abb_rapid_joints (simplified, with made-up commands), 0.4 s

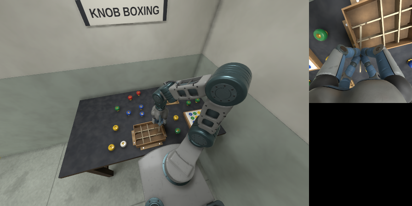R joints 60 -94 -1 138 1 42 9, 354 -2 101, 1 0 -100, 91 42 1, 5, tips 0 -12 156, 13 0 156, 0 12 157, -12 0 157. Torso joints 573. Base. Camera 13 140 740, 61 -19 -77, -30 -95 0
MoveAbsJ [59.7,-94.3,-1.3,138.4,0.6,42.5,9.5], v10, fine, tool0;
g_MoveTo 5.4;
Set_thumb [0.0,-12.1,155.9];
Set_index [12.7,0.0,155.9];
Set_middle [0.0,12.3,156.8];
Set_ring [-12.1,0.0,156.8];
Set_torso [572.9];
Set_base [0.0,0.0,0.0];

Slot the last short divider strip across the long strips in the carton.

MoveAbsJ [64.6,-109.5,4.0,136.7,0.4,39.2,4.5], v200, fine, tool0;
g_MoveTo 0.0;
Set_thumb [0.0,-2.6,150.6];
Set_index [-1.3,0.0,147.9];
Set_middle [0.0,-5.4,146.7];
Set_ring [4.8,0.0,147.5];
Set_base [-0.1,0.0,0.0];
